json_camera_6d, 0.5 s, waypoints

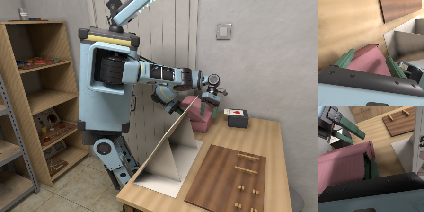R 162 57 1214, 80 59 -14, -45 41 -80, 2. L 291 51 1201, -21 97 -13, -81 -25 -53, 92. Base. Camera 1418, -3 -92 -39
{"right": {"position": [0.162, 0.057, 1.214], "rotation": [0.407, -0.698, -0.589, -0.446, 0.411, -0.795], "gripper": 0.002}, "left": {"position": [0.291, 0.051, 1.201], "rotation": [0.545, 0.002, -0.839, -0.812, -0.248, -0.528], "gripper": 0.092}, "base": [0.000, 0.000, 0.000]}

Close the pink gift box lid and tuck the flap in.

{"right": {"position": [0.155, 0.056, 1.215], "rotation": [0.430, -0.679, -0.595, -0.448, 0.412, -0.794], "gripper": 0.016}, "left": {"position": [0.290, 0.058, 1.205], "rotation": [0.545, 0.003, -0.838, -0.812, -0.247, -0.529], "gripper": 0.092}, "base": [0.000, 0.000, 0.000]}
